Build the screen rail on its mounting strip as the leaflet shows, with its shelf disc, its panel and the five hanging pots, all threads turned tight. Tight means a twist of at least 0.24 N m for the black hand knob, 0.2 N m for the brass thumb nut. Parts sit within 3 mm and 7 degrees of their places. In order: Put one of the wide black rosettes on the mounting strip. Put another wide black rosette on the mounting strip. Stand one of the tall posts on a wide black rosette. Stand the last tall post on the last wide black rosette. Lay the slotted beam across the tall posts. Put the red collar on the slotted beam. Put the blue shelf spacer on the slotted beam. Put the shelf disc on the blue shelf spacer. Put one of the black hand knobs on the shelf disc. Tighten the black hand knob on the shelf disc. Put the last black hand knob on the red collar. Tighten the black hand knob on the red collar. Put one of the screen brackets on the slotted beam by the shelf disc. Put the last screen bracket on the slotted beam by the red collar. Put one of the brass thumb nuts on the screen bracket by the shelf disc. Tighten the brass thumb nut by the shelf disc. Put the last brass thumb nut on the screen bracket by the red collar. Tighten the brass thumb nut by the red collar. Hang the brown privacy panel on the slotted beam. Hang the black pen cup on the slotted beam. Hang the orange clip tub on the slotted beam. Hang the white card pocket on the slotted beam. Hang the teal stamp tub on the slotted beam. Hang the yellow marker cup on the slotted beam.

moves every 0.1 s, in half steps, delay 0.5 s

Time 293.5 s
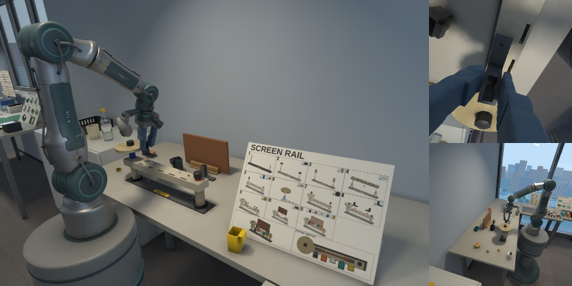C520 R414605531479596518436500423023e383495450

R498498501
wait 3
R492502496
R485506494
R485510494
R490510498498500501500
R494510499
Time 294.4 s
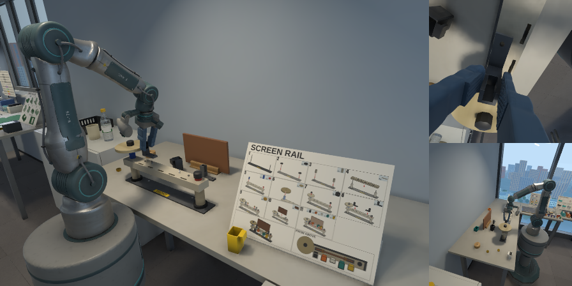C520 R414605531479596518436500423023e383495451

R497508500
R497504497
R498500494
R500500494
R505500496
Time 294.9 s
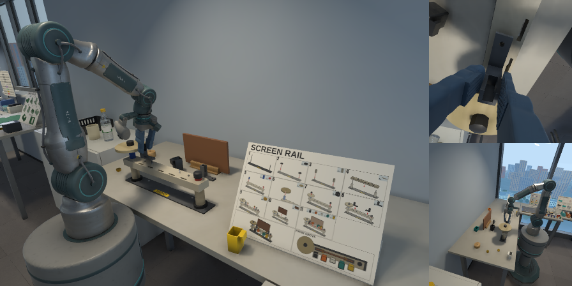C520 R411608531478596517436499423023e383495451

R503502500
hold
R500504500
R497504497
R497504497
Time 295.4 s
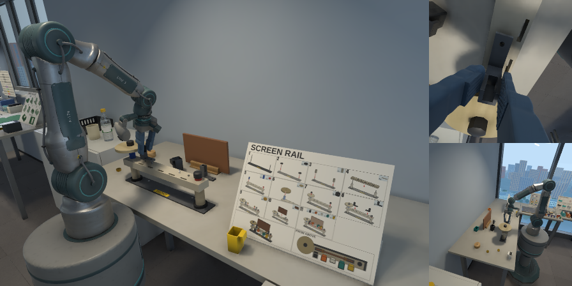C520 R411609531479596517436500423023e383495451

R497500497
hold
hold
R499500498
R499504498
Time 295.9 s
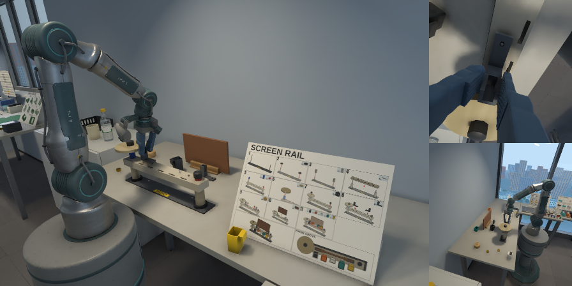C520 R412610531478596517436499423023e384495453

R499508498
R499508498500500500510
R497500497500500500509
R498488494
R498470494
R499458496
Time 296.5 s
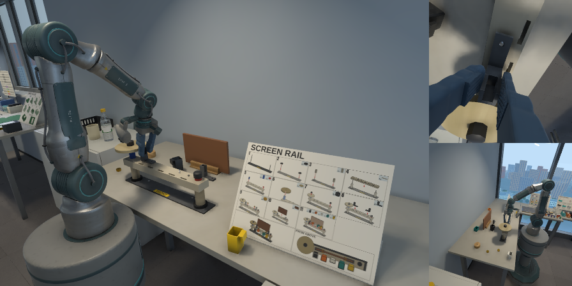C520 R411611531478596517436499423023e384495453

R504446499
R517442501499500498503
R545448507496500495500
R574466511494500492500
R603496518491500489500
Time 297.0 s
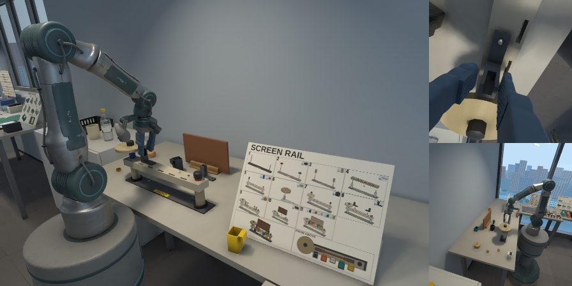C520 R411608530479596517436499423032e383495452

R620524519491498486500
R627548521490498485500
R627558519490500485500
R627564519490500485500
R626564518490500485500
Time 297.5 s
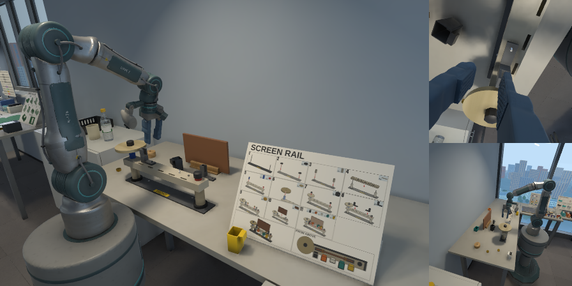C520 R423597532482597514436499423035e383495451

R615566517491500486500
R598564515494500487500
R564550509497500490500
R532534505
R508516501499500496500
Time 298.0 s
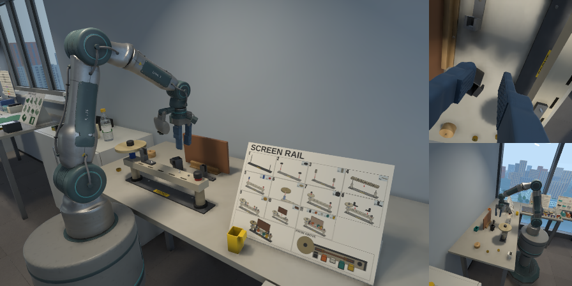C520 R455611537493600505437499422035e401499471

hold
hold
hold
R500508500
R499520498
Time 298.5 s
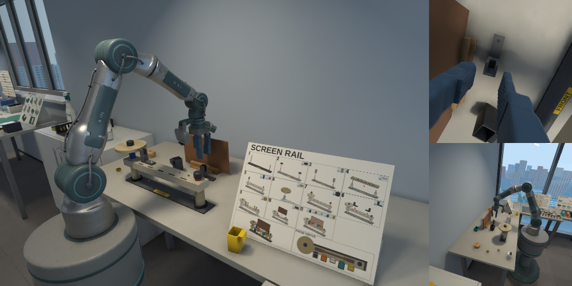C520 R474624540499600500437500422035e416507483

R499538498
R499550498
R499556498
R500552500
R500540500
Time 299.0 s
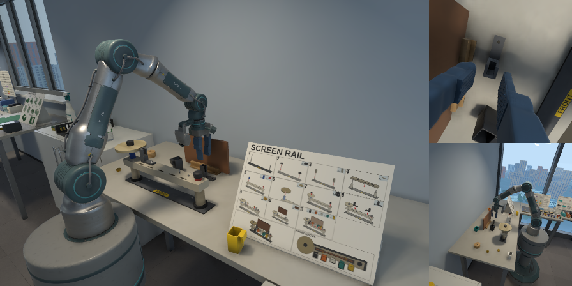C520 R474625540500600500437500422035e417507484

R501526502
R501514502
hold
R500500500
R500498500502500499479
